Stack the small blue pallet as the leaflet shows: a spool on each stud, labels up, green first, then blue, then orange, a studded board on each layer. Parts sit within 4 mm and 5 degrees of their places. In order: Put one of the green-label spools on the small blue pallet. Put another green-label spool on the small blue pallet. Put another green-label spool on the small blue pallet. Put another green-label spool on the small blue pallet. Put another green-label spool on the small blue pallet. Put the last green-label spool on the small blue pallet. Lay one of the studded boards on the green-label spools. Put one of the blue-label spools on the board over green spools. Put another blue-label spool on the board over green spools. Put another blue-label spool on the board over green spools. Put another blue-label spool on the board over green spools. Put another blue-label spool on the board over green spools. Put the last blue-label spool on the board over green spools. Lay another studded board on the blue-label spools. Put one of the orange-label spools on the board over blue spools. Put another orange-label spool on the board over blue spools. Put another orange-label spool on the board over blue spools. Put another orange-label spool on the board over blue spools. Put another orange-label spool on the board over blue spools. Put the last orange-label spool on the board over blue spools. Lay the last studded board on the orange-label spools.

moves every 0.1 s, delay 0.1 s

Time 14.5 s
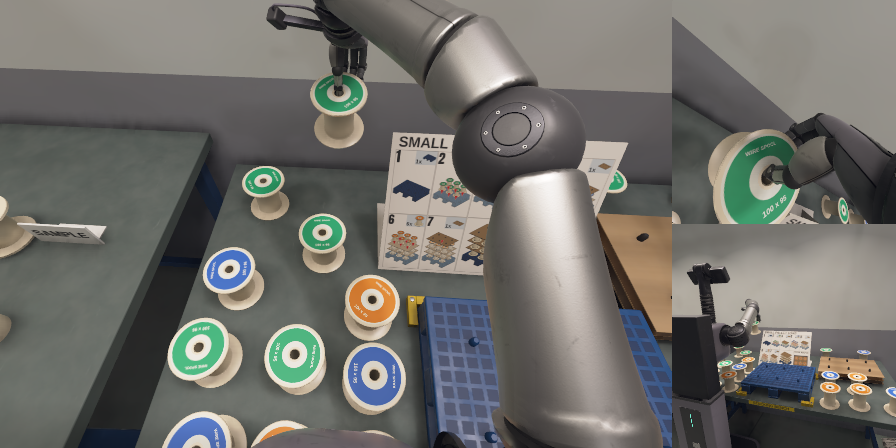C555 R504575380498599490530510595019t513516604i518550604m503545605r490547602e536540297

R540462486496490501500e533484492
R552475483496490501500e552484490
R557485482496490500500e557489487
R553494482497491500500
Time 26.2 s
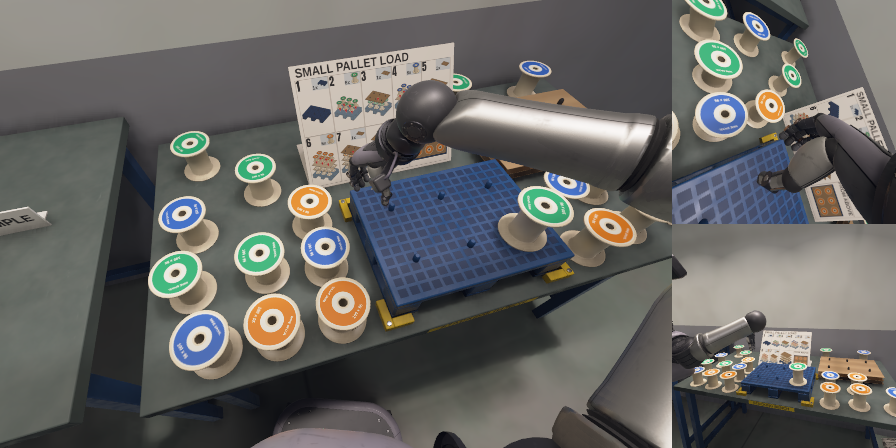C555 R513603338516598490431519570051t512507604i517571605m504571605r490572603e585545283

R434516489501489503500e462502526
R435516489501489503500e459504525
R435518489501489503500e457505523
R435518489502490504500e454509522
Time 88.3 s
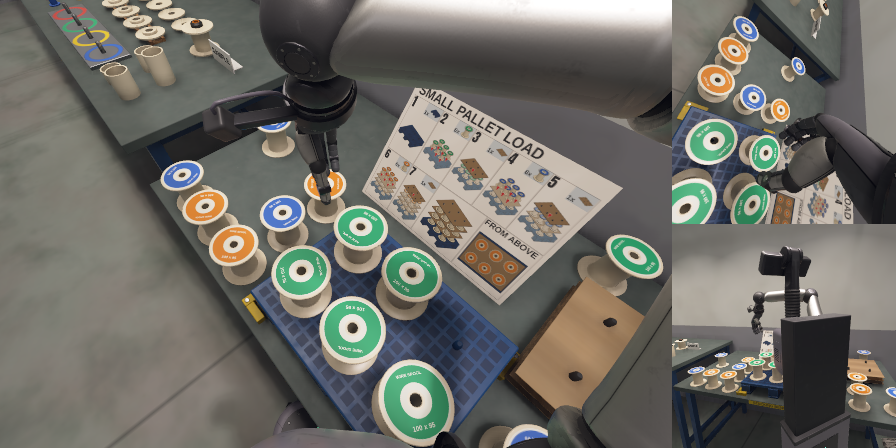C555 R499570317515595472483530594052t513507604i517571605m504571606r490571602e567522278

R561481506e544514476
R563486506502500500500e542518476
R564489506502500500500e540521476
R564492506502500501500
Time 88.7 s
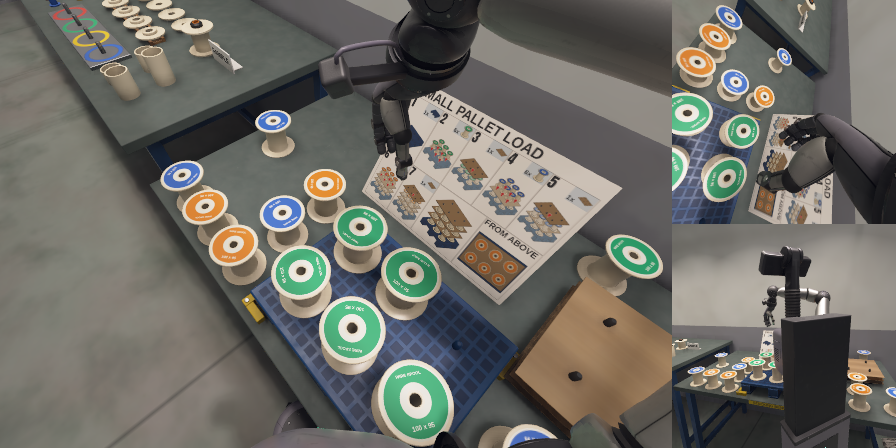C555 R521562319513596474482528594052t513507604i517571605m504571606r490571602e583527269

R564495506502500501500
R564497506503500501500
R564499506
R564501506503500500500
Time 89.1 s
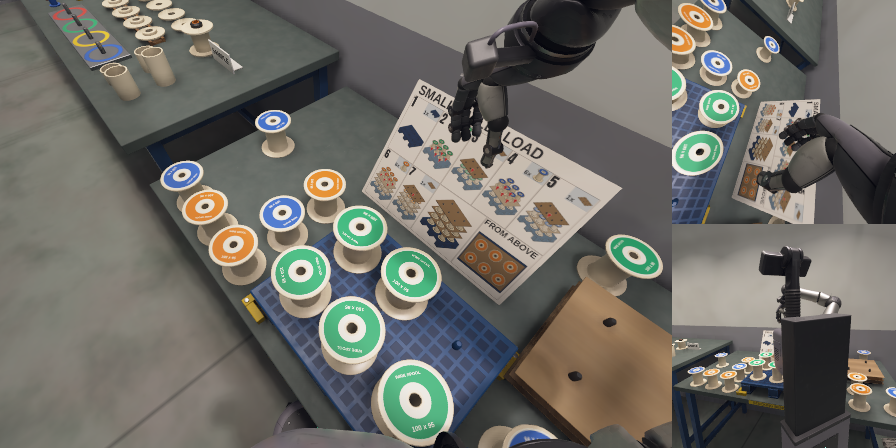C555 R545560322511597477481525595052t513507604i517571605m504571606r490571602e596535260

R564503506e521529482
R564505506502500501500
R564507506502501501500
R563509507503501501500
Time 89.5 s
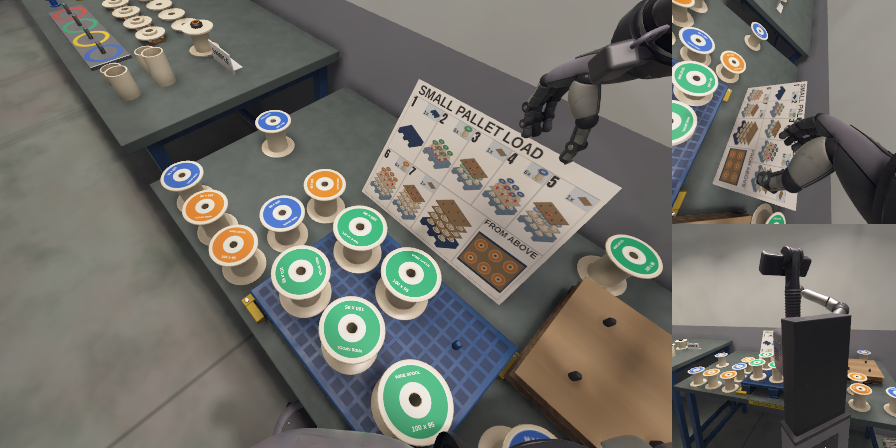C555 R568561324510597480481522596052t513507604i517571605m504571606r490571602e604545254

R563511506503500501500
R563512506
R563514506502500500500
R562517506503500500500
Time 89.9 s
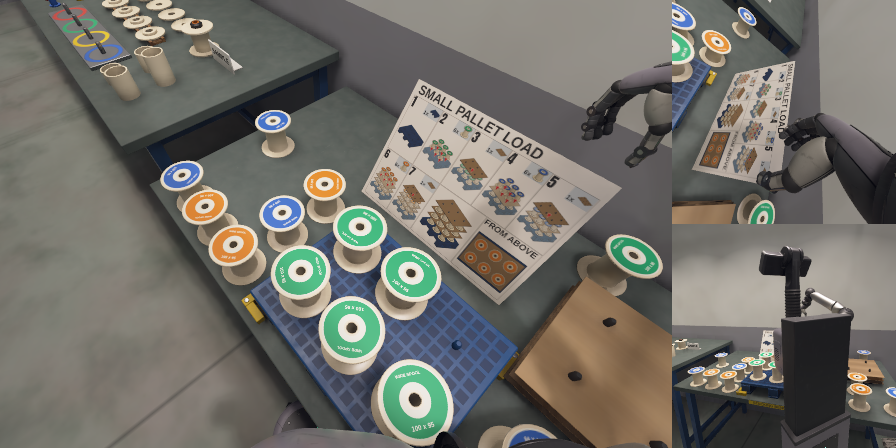C555 R592565327508598483481518596052t513507604i517571605m504571606r490571602e608552249

R561519506503500501500
R560521506
R559523506502500501500
R558527506502500500500
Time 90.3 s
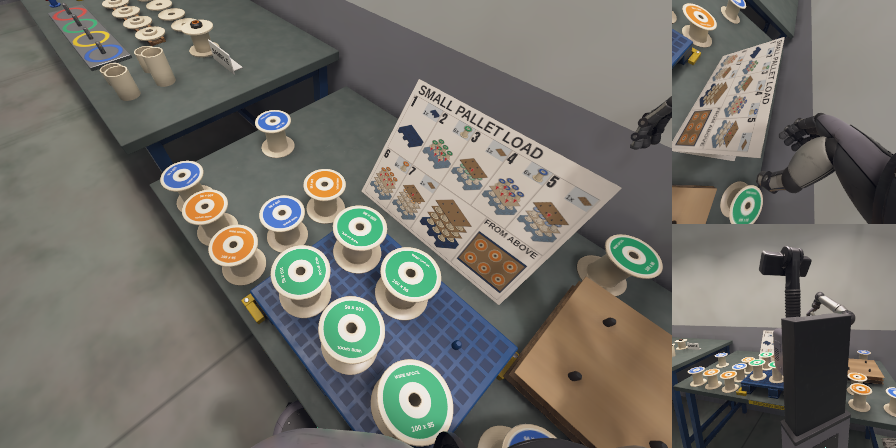C555 R614572330506599486480515597052t513507604i517571605m504571606r490571602e609556248

R556530506503500500500
R553535505
R549539505502500500500
R542546504502500500500
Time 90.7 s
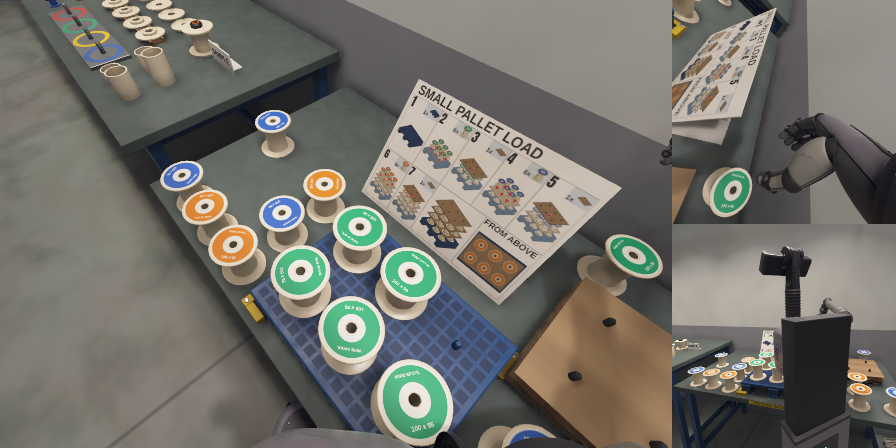C555 R635583332505599488480513597052t513507604i517571605m504571606r490571602e608557252

R533553504502500500500
R520558502
R510560501
R503556499501501500500
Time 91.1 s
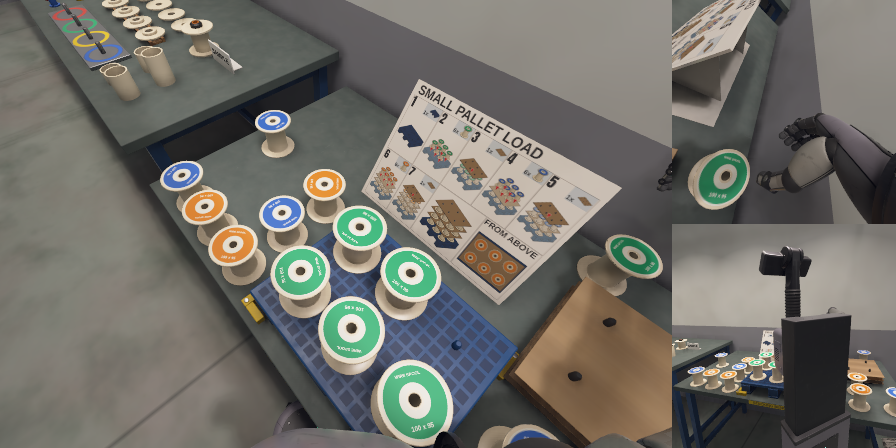C555 R648602334504599490480511597052t513507604i517571605m504571606r490571602e606561259

R500549499e503521499
R499537499
R499526499
R498513500
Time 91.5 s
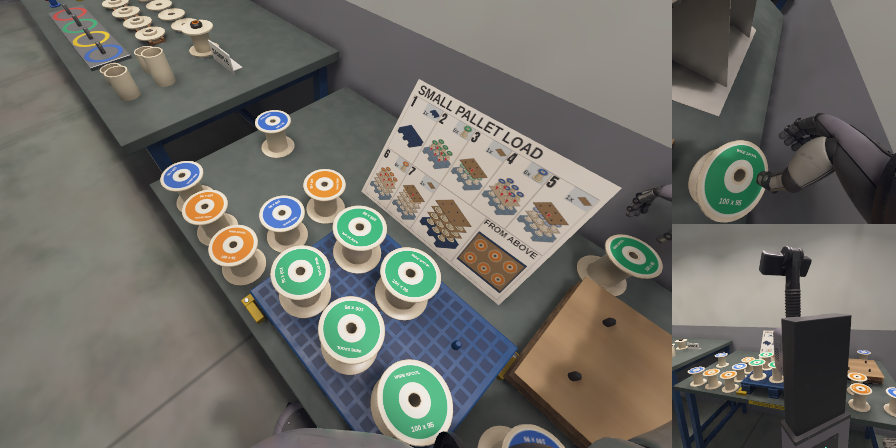C555 R649619334504599490480510597052t513507604i517571605m504571606r490571602e607568259

R498505500
hold
hold
hold
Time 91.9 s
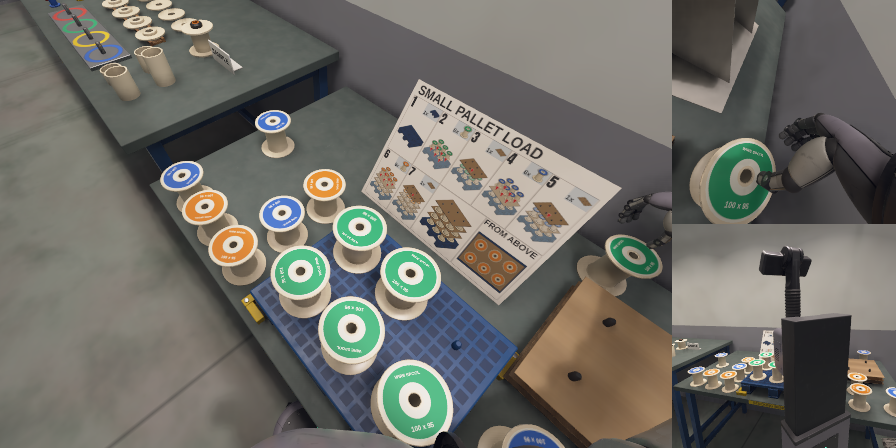C555 R649624334504599491480510598052t513507604i517571605m504571606r490571602e607569259

hold
hold
R498498499
hold
R498498499
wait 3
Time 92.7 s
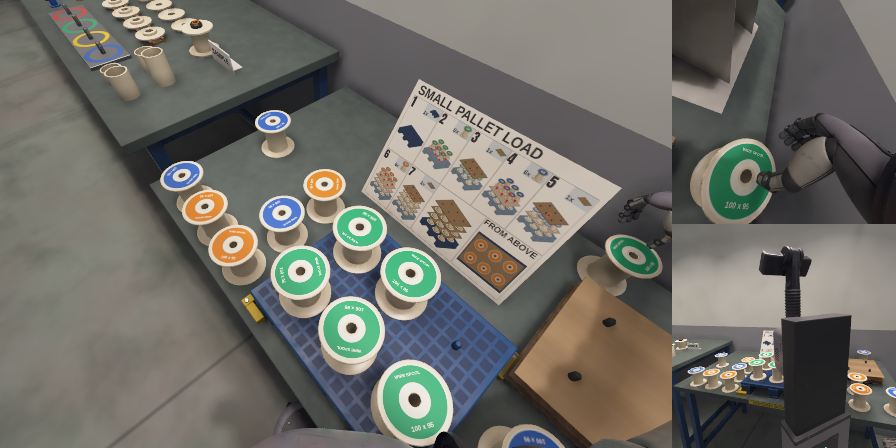C555 R648624334504599491480510598052t513507604i517571605m504571606r490571602e607569259

R499508500
R499518499
R498525499499499500500
R498526499
R498522500
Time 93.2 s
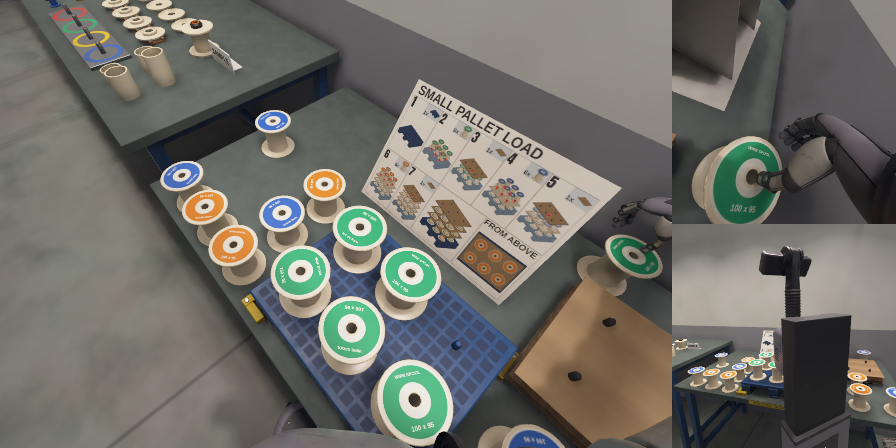C555 R648629334504599490480510597052t513507604i517571605m504571606r490571602e607571260

R499517500
hold
R499503499
hold
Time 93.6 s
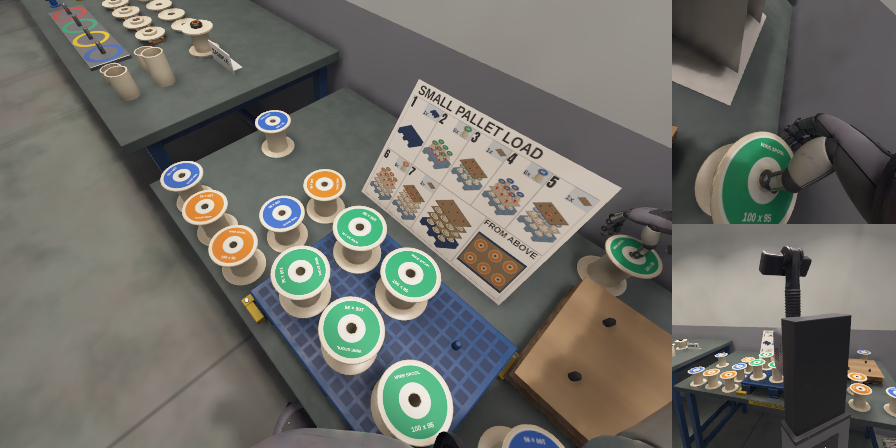C555 R648636334504599490479511597052t513507604i517571605m504571606r490571602e606574262

hold
hold
Rt500506500i500495500m500495499r500495500
hold
Rt500506500i500495500m500495500r500495500
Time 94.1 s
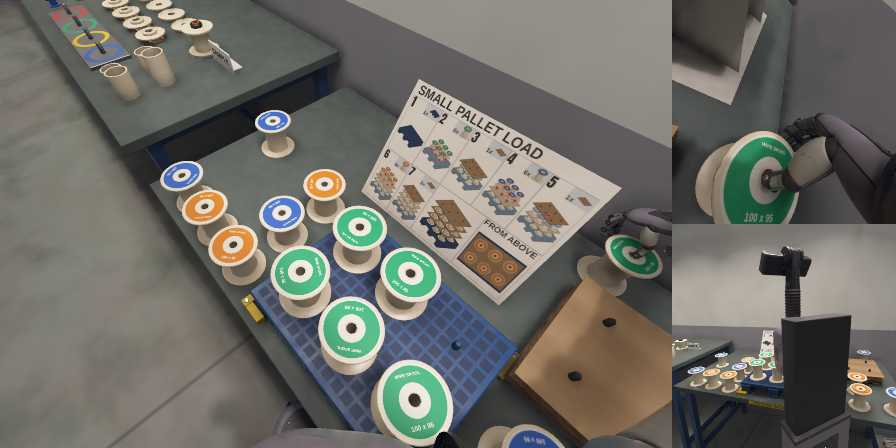C555 R648636334504599490479511597047t513510604i517569605m504569605r490569602e606574262

Rt500499500i500495500m500496500r500495500
Ri500495500m500496500r500495500
Ri500495500m500495500r500495500
Ri500495500m500496500r500494500
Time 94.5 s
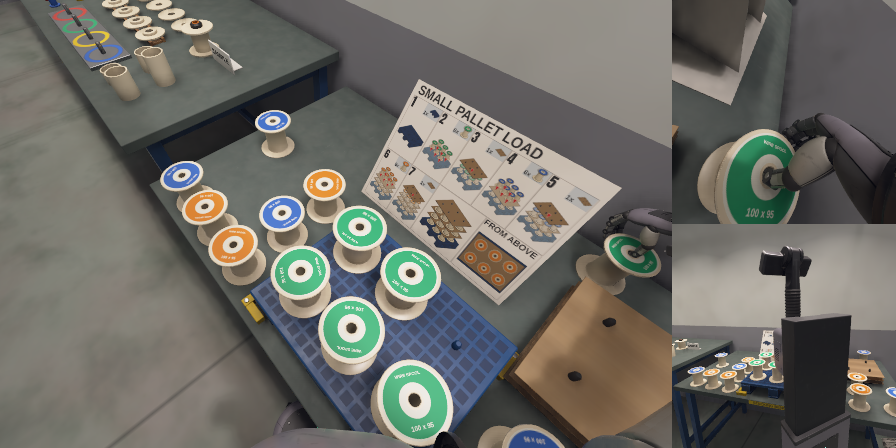C555 R648636334504599490479511597040t513511604i517563605m504563605r490563602e606574262

Ri500495500m500496500r500494500
Ri500495500m500496500r500494500
Ri500495500m499496500r500494500
Ri500495500m499496500r500494500
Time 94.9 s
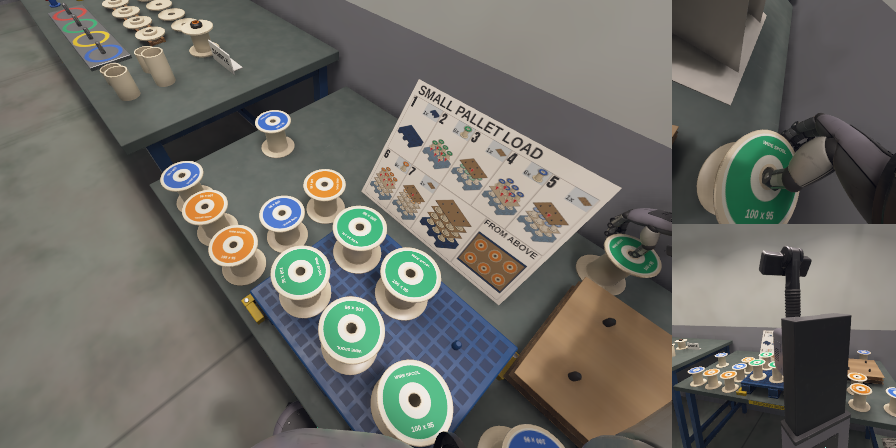C555 R648636334504599490479511597035t513510604i517557605m504558605r490556603e606574262

Ri500499500m500496500r500494500
Ri500501500m500496500r500494500
Rm500496500r500494500
Rm500496500r500499499
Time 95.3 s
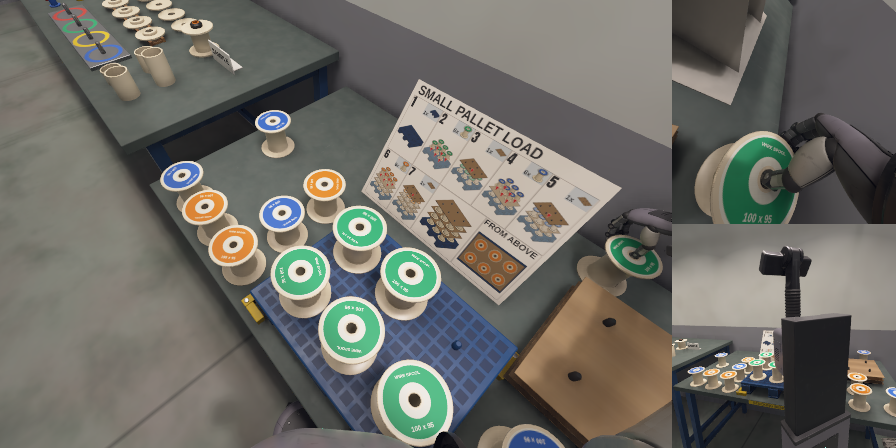C555 R648636334504599490479511597033t513509604i517555605m503553605r490549603e606574262

Rm500495500
Rm500495500
Rm500495500
Rm500495500
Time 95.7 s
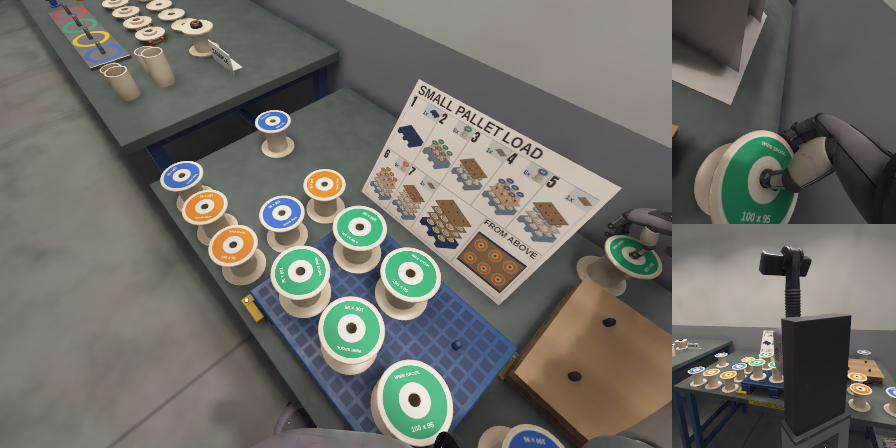C555 R648636334504599490479511597030t513509604i517556605m503548605r490549602e606574262

Rt500506501i500498500m500500499
Rt500512500i500495499m500499499
Rt500517498i500493498m500498498r500499500
R499495499i500493498m501496498r500498499
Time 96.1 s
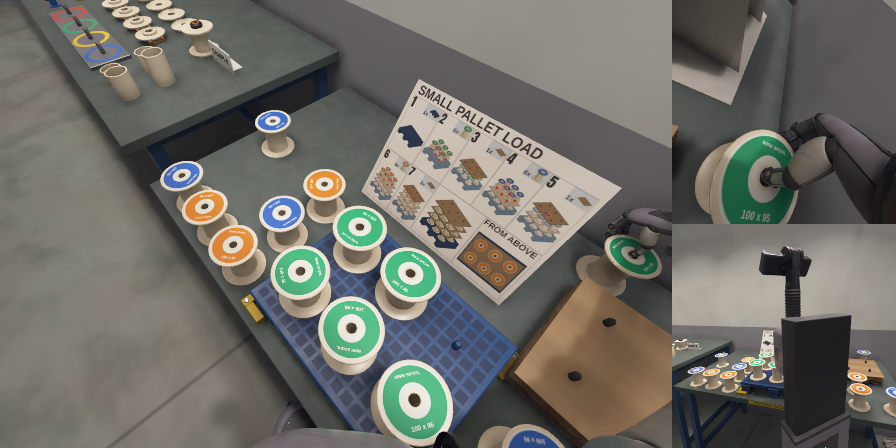C555 R648636334504599490479511597026t513512605i517554605m503547605r490549602e606574262

R499488500t500516497i500492498m501493498
R499478499r500498499
R499467499t501514498i500492498r500500501
R499457499m500495498r500501500
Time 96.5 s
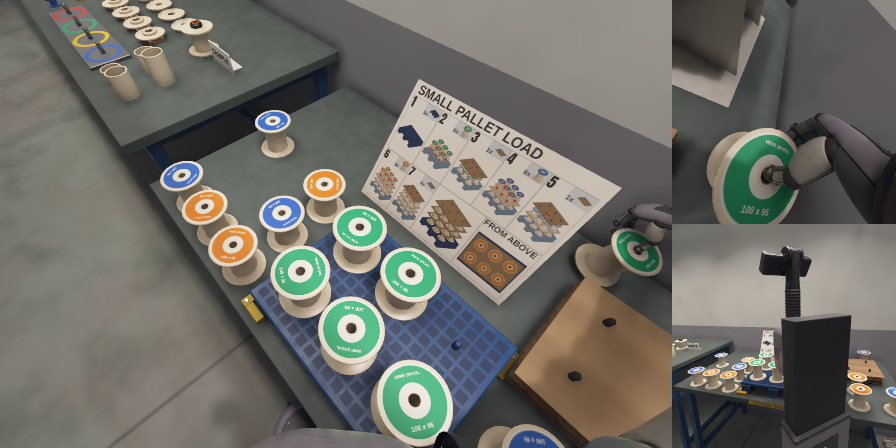C555 R648631334504599490479511597019t512516604i518550604m504545605r490547601e606572261

R498448499t502514498r500500501
R498448499t502515497i499495499r500499500
R499453499m500495498
R499462499
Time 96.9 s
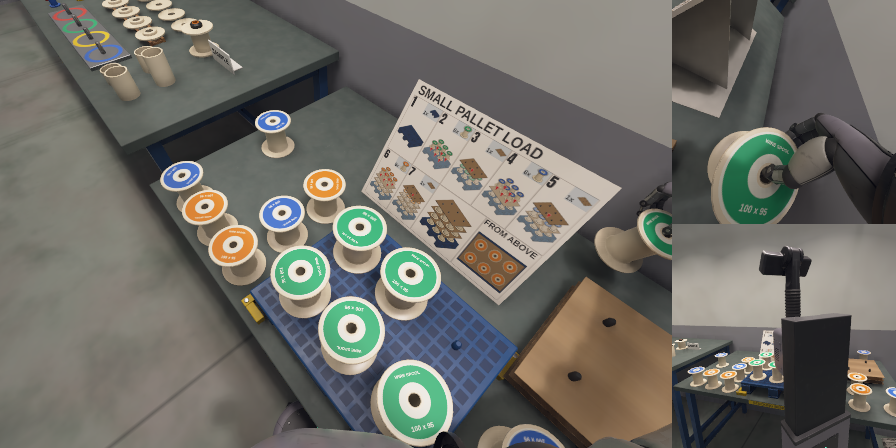C555 R648614334504599490479511597019t513516604i518550604m503545605r490547602e607566259

R499472499
R498482499
hold
hold
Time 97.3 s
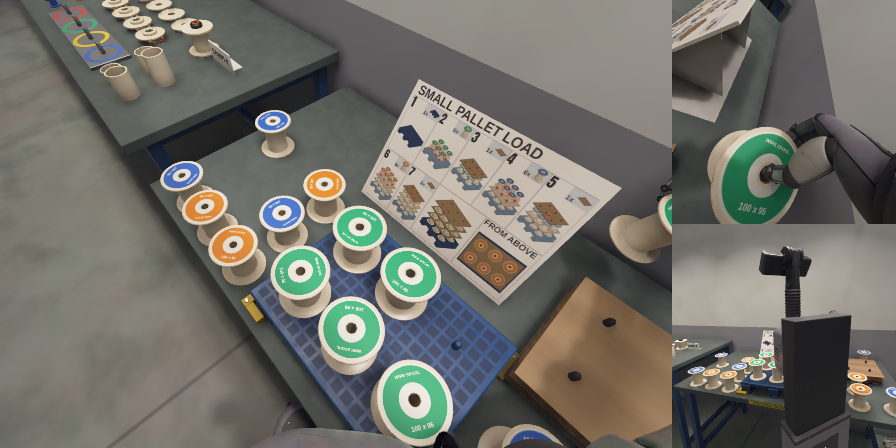C555 R648605333504599490480511597019t514516604i517550605m503544605r490547602e607562259

R499498500
hold
hold
hold
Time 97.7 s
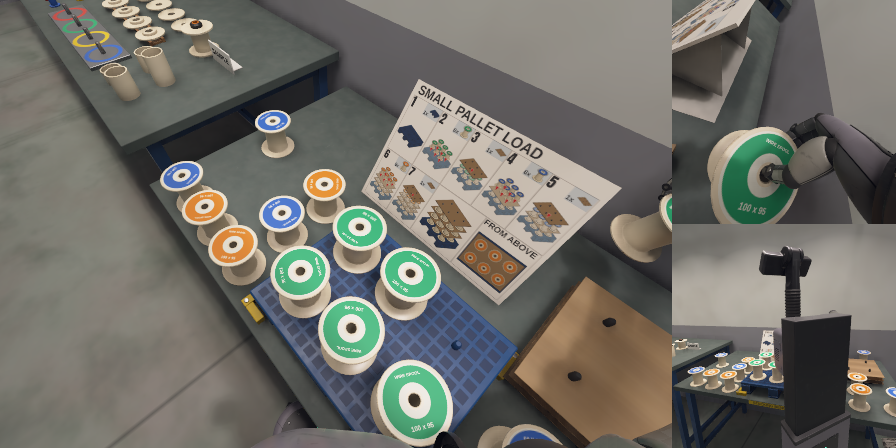C555 R648605334504599490480511597019t514516604i517550605m503545605r490547602e606562259

Rt499514497r500499500 B496499496
B486495485
B471490470
B458486457
